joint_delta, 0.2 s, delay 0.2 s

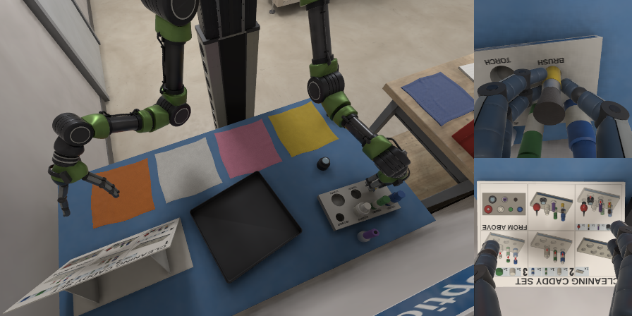R joints 64 12 117 9 -76 -145, 390 -656 1057, 55 0 -83, -8 100 -5, 126, tips 0 -75 146, 12 74 147, -12 74 147. L joints 3 29 68 -37 -83 -108, 660 311 882, 1 -1 -100, 28 96 0, 13, tips 0 16 145, 12 -15 146, -12 -13 147. Torso joints 675. Base. Camera 765 -294 1738, -44 15 -88, 37 93 -3

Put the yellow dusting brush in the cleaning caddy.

L499500498500502502487t500497499i500503499m500503499 B500500500
